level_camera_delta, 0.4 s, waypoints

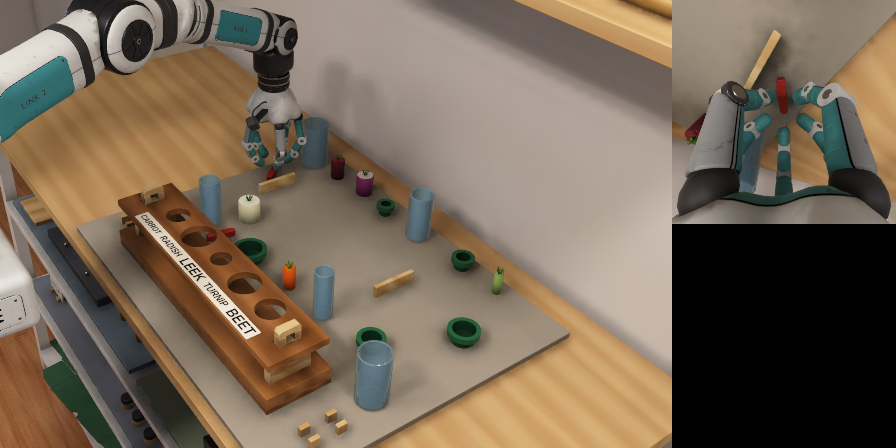R -89 828 1398, 0 100 -1, -29 1 96, 41, tips 0 -30 147, 29 -9 147, 15 20 147, -18 25 147, -23 -8 147. Base. Camera 1729, 2 58 82, 100 -4 0

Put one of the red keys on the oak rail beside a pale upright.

R500526501500498500501t500500500i500500500m500500500r500500500l500500500 B500500500
